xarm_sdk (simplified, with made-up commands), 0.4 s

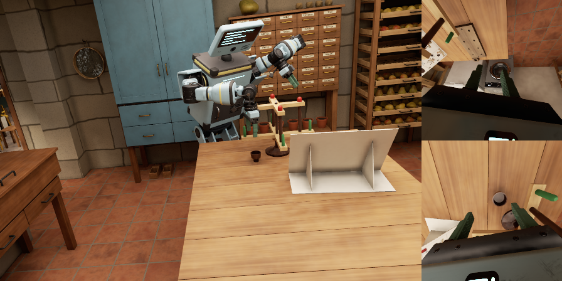R 584 -240 986, -3 1 -100, -93 36 3, 84. L 480 209 1126, 48 29 -82, -50 87 1, 40. Base. Camera 1782 -1245 1567, -79 49 -36, 56 82 -11
right.set_servo_cartesian([584.3, -240.2, 985.8, 178.2, 0.0, -110.9])
right.set_gripper_position(649)
left.set_servo_cartesian([479.6, 208.8, 1125.6, 179.1, 34.5, -150.4])
left.set_gripper_position(313)
base.move(0.0, 0.0, 0.0)

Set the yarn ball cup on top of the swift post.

right.set_servo_cartesian([574.1, -229.6, 925.4, 179.0, -0.5, -69.1])
left.set_servo_cartesian([479.6, 208.7, 1126.0, 179.1, 34.5, -150.5])
base.move(-0.1, -0.1, 0.0)
